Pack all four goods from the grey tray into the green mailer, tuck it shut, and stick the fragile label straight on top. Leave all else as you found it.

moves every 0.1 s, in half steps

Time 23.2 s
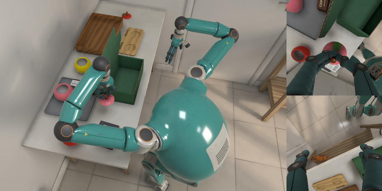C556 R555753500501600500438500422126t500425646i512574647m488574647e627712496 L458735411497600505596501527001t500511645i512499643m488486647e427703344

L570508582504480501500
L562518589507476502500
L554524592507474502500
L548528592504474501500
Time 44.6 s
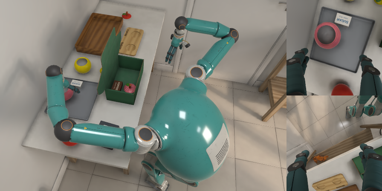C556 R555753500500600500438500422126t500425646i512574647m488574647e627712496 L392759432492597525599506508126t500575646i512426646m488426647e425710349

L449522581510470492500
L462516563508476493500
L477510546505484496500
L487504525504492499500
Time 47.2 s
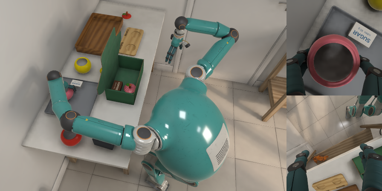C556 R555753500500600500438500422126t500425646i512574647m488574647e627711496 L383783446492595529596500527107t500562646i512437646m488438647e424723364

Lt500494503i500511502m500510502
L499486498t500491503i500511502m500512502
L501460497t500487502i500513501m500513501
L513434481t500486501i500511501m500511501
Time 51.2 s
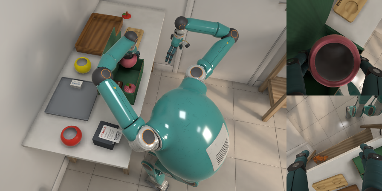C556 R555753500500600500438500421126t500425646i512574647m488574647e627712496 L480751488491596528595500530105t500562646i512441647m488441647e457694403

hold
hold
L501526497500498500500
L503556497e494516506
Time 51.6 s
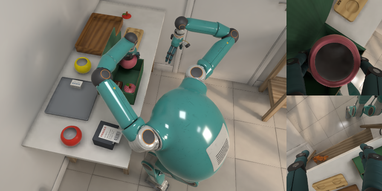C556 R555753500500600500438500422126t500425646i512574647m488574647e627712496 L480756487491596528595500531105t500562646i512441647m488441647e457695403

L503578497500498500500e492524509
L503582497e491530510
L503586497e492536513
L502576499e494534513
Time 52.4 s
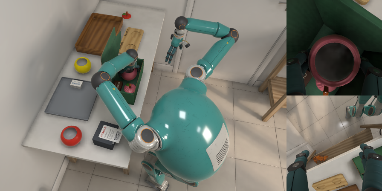C556 R555753500500600500438500422126t500425646i512574647m488574647e627712496 L480782487490595528595500532105t500562646i512441647m488441647e454706407

L502506499
hold
hold
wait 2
L500500500t500493501i500505500m500506500
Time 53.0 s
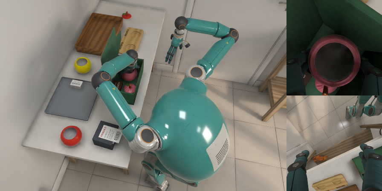C556 R555753500500600500438500422126t500425646i512574647m488574647e627712496 L481783487490595528595500532105t500562646i512441647m488441647e455706407

Lt500501500i500500501m500500501
Lt500502500i500499500m500499500
Lt500503500i500498500m500497500
Lt500503500i500497500m500497500
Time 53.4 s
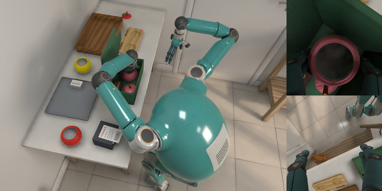C556 R555753500500600500438500421126t500425646i512574647m488574647e627712496 L481783487490595528595500532110t500566646i512438647m488438647e455706407

Lt500507500i500492500m500492500
Lt500505500
Li500495500
hold
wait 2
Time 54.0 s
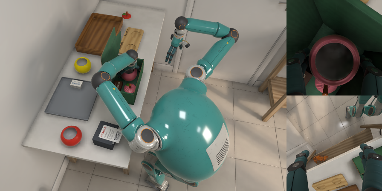C556 R555753500500600500438500422126t500425646i512574647m488574647e627712496 L481783487490595528595500532124t500571646i512430647m488430647e455706407

hold
hold
L500464500t500492500i500508500m500507500
L497428499t500488500i500511500m500511500
L497404492499500498500i500511499m500510499
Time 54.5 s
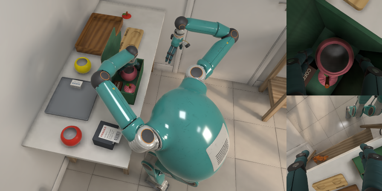C556 R555753500500600500438500422126t500425646i512574647m488574647e627712496 L481775487490595528595500532110t500564646i512437647m488437647e455703406

L497404480499498496500t500493499i500510499m500510499
L496418451500496494500t500495500i500504500m500503500
L496436419499496492500t500495500i500504500m500504500e463452428
L496454400499496490500t500503500i500504500m500503500e457458417
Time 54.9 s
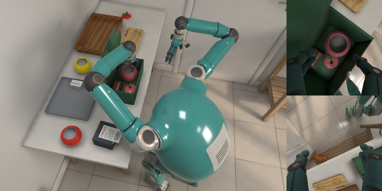C556 R555753500500600500438500421126t500425646i512574647m488574647e627712496 L480756474494596528594496534093t500556646i512446647m488445647e450693395

L498466395499496490500t500502500i500502500e457466411
L498476393499494490500t500501500i500501500m500501500
L495480392496494489500t500493500i500504500m500505500
L493482391497496491500t500496499i500499500m500501500
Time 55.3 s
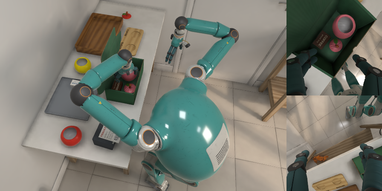C556 R555753500500600500438500422126t500425646i512574647m488574647e627712496 L479751451501596528592489538089t500555646i512449646m488449647e441688375

L491486391499498490500i500499500m500499500
L483488392499498490500m500498500e471506389
L472492393499500492500e477512383
L457498398501506496500e482524377
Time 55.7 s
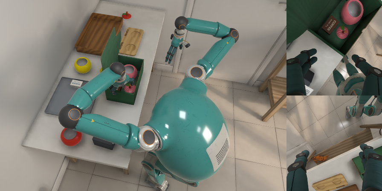C556 R555753500500600500438500422126t500425646i512574647m488574647e627712496 L475749428506596529591483537090t500554645i512447646m488447647e434689351

L443504407501510497500
L429508421503514501500
L417514435506518504500
L405520450507522508500
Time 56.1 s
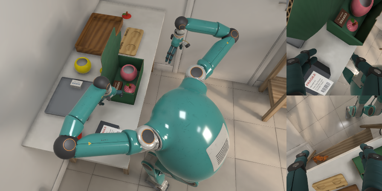C556 R555753500500600500438500421126t500425646i512574647m488574647e627712496 L459751412508595531595483526090t500554645i512447646m488447647e432699325

L397524465508526510500
L396526485506526513500
L396528499507526515500e504516480
L398530517509526514500
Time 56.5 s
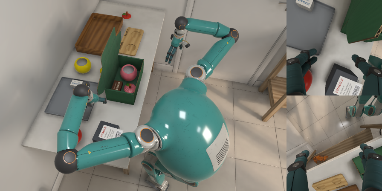C556 R555753500500600500438500422126t500425646i512574647m488574647e627712496 L436757409506593536599491506090t500554645i512447646m488447647e433706314

L404526535508524512500
L411526555506522511500
L421524571505518509500
L428522581504516507500e473508577
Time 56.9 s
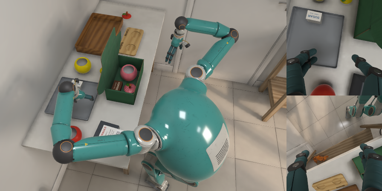C556 R555753500500600500438500422126t500425646i512574647m488574647e627712496 L417762422507592539600497491090t500554645i512447646m488447647e429708324

L436520587506514504500e476508591
L445516594506512504500
L451516599503510503500
L456514601503508503500
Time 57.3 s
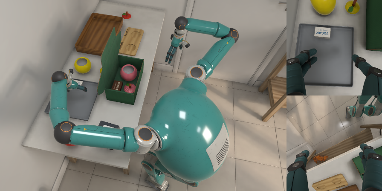C556 R555753500501600500438500422126t500425646i512574647m488574647e627712496 L406766442509591541598499482090t500554645i512447646m488447647e424712345

L462512601503508501500
L466512598503506501500
L472510592503506501500
L478508573
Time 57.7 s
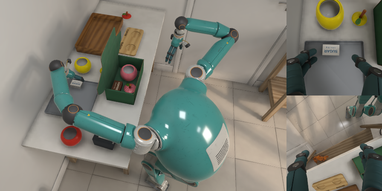C556 R555753500501600500438500422126t500425646i512574647m488574647e627712496 L399768462511590541597499476090t500554645i512447646m488447647e426718369

L485504549502502499500
L492500526
hold
hold
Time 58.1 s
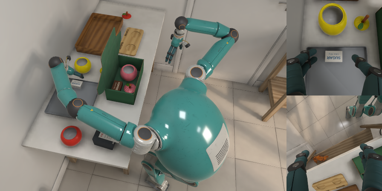C556 R555753500500600500438500421126t500425646i512574647m488574647e627712496 L397769467512590542597499476090t500554645i512447646m488447647e429720379

hold
L500520500501498502500
L502544499501496502500
L501562497501494502500e491520486
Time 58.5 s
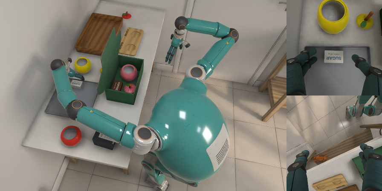C556 R555753500500600500438500422126t500425646i512574647m488574647e627712496 L398775467510590542597500478090t500554645i512447646m488447647e428722378

L499566498e494520494
L502560499
L502552499
L500534500
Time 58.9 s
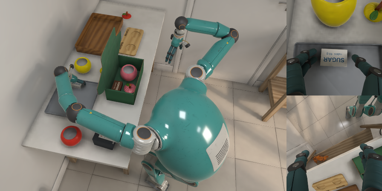C556 R555753500500600500438500422126t500425646i512574647m488574647e627712496 L398787467509590543598501479090t500554645i512447646m488447647e427727376

L500522500
L500510500
hold
L500500500
hold
Lt500494500i500505500m500504500
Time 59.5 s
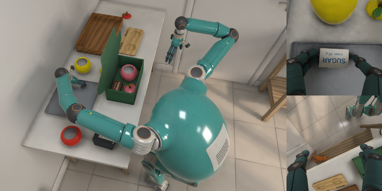C556 R555753500500600500438500422126t500425646i512574647m488574647e627712496 L397789467509590543598501479090t500554645i512447646m488447647e427728377

Lt500487500i500512500m500512500
Li500512500m500512500
Lt500492500i500512500m500512500
Lt500496500i500505500m500505500
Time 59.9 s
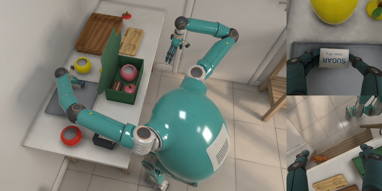C556 R555753500500600500438500422126t500425646i512574647m488574647e627712496 L397789467509590543598501479068t500543645i512458647m488458647e427728377

Lt500507500i500501500m500501500
Lt500502501i500502500m500501500
Lt500499501i500503500m500503500
L500496500t500493500i500508499m500508499
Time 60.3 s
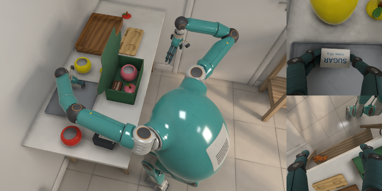C556 R555753500500600500438500421126t500425646i512574647m488574647e627712496 L397789467509590543598501479068t500546646i512460647m488460647e427728377

L499474498
L501450491500498500500t500494499
L504436463498492501500i500506500
L506438430497488499500t500493500
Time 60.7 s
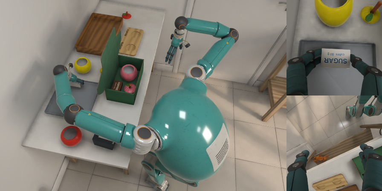C556 R555753500500600500438500421126t500425646i512574647m488574647e627712496 L398778462507590542598501483066t500545645i512462646m488462646e426723372

L507448407497484497500t500493500
L510464398497484497500
L511474395495482497500
L511478395495482497500e507468401
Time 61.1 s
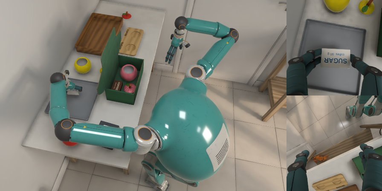C556 R555753500500600500438500422126t500425646i512574647m488574647e627712496 L400771439503591540600499496066t500545646i512462647m488462646e423714349

L515480396495482497500
L522478397495480497500
L534474402495474497500
L548470410495470497500
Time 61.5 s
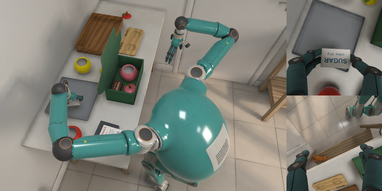C556 R555753500500600500438500422126t500425646i512574647m488574647e627712496 L406766417497593538599498514066t500545646i512462647m488462646e427709327

L565468423495468497500
L576466438495466497500
L586462456493464498500
L595462470495464497500
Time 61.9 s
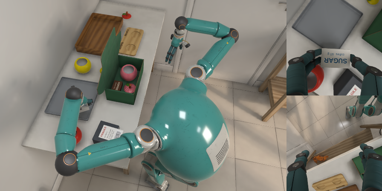C556 R555753500500600500438500422126t500425646i512574647m488574647e627712496 L423759405488594532592498538066t500545646i512462647m488462646e434707313

L601462485495464497500e509474501
L602464497495464497500e502464525
L597468514496462499500
L592474528497462499500
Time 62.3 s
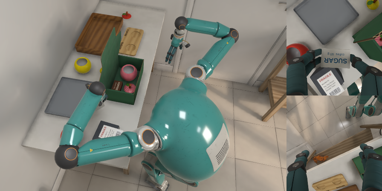C556 R555753500501600500438500421126t500425646i512574647m488574647e627712496 L441752404482595526580499559066t500545646i512462647m488462646e434700317

L580482545500462500500
L572488558501462502500e490458620
L560494573501464504500e499460635
L550502585501464504500e511462640
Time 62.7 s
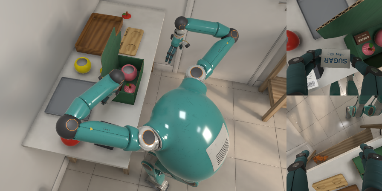C556 R555753500500600500438500422126t500425646i512574647m488574647e627712496 L458749418472594519559501581066t500545646i512462647m488462646e433691342

L536508595502464506500e525468642
L528514602504466505500e535480636
L521516607504468507500
L515518607505470509500
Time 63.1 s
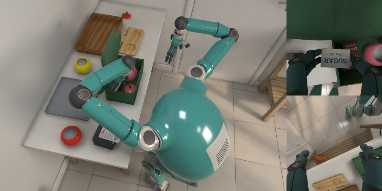C556 R555753500501600500438500421126t500425646i512574647m488574647e627712496 L464752440463592512536502593066t500545646i512462647m488462646e440686371

L507520603504474507500
L503520596506478506500
L500516576506484506500
L498512551504490505500
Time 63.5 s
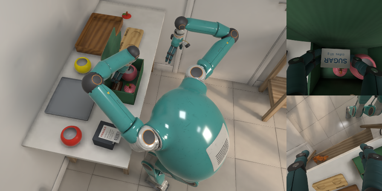C556 R555753500501600500438500421126t500425646i512574647m488574647e627712496 L464756459458590509521500598066t500545646i512462647m488462646e449689391

L498506524
L498502507
hold
hold
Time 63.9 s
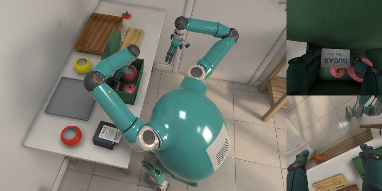C556 R555753500500600500438500421126t500425646i512574647m488574647e627712496 L464756461457590509520500598066t500545646i512462647m488462646e451690394

L499530498502500499500
L499562496e492520509
L499580496
L499580498
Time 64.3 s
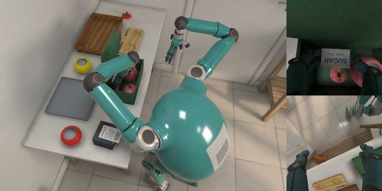C556 R555753500500600500438500422126t500425646i512574647m488574647e627711496 L463769460457590509520500598066t500545646i512462647m488462646e449694396

L501566497
L502546499
L502528499
L500520500
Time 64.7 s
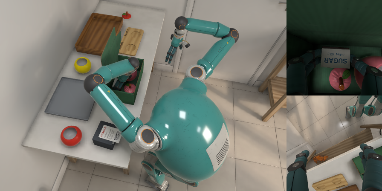C556 R555753500500600500438500422126t500425646i512574647m488574647e627711496 L464779460457590509520499598066t500545646i512462647m488462646e448700398

L500510500
hold
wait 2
Lt500495500i500504499m500504500
L500500500t500498500i500501500m500501500
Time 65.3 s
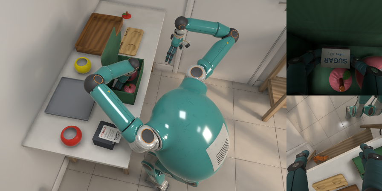C556 R555753500500600500438500422126t500425646i512574647m488574647e627711496 L464780460457590509520500598066t500545646i512462647m488462646e448701399

Lt500501500i500499500m500499500
Lt500502500i500498500m500498500
Lt500503500i500497500m500497500
Lt500504500i500496500m500496500
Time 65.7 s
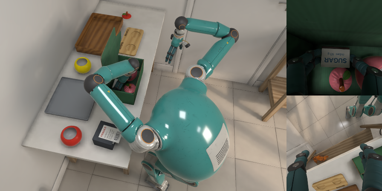C556 R555753500500600500438500422126t500425646i512574647m488574647e627711496 L464780460457590509520499598070t500547646i512460647m488460646e448701399

Lt500506500i500491500m500491500
Lt500503500
Lt500500499
Lt500498500
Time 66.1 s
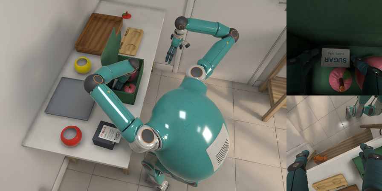C556 R555753500500600500438500422126t500425646i512574647m488574647e627711496 L464780460457590509520499598082t500551646i512452647m488452647e448701399

L500496500t500499500
L500476500
L500452500
L500432500
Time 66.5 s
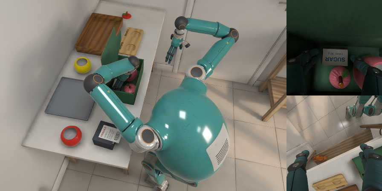C556 R555753500500600500438500421126t500425646i512574647m488574647e627711496 L464774460457590509520499598082t500550646i512452647m488452646e448698397

L501420497e510458480
L510418486e511454475
L518424477e510456473
L523440473
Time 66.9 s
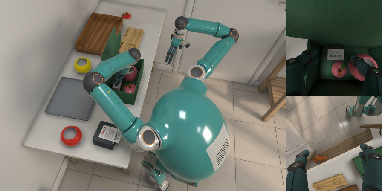C556 R555753500500600500438500422126t500425646i512574647m488574647e627712496 L466758457457590510520499598082t500550646i512452647m488452646e450689392

L521456474
L512476485
hold
L500500500
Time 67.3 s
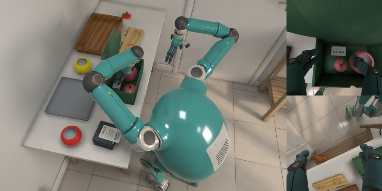C556 R555753500500600500438500422126t500425646i512574647m488574647e627712496 L469751454457590510520499598082t500550646i512452647m488452646e451686389

hold
hold
B500498502
B500494505
B499490508
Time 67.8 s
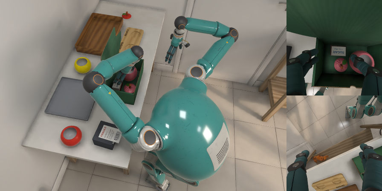C556 R555753501501600500439500421126t500425646i512574647m488574647e627712498 L469752454457590509519499598082t500550646i512452647m488452646e451686390

B499486511
B499482514
B499479517
B498476521
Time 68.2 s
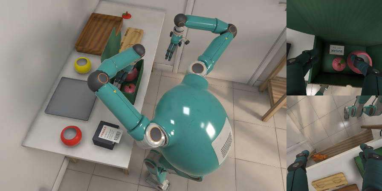C556 R555753507501600500442500418126t500425646i512574647m488574647e627712506 L471752456457590507515499599082t500550646i512452647m488452646e456686391

B498472523
B498469525
B499467527
B499466529
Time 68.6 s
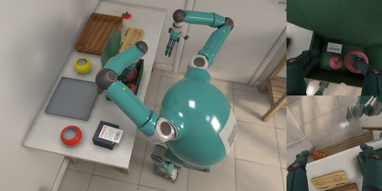C556 R554753516500600500448500415126t500425646i512574647m488574647e626712521 L474751459456590504508499600082t500550646i512452647m488452646e464686393

B498464530
B498462531
B498461532
B498461532
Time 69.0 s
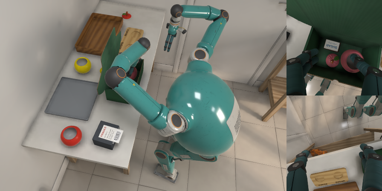C556 R551753529500600500457500410126t500425646i512574647m488574647e622712539 L477751464456590500498499600082t500550646i512452647m488452646e473686397

B498462531
B499462531
B499463531
B498464530
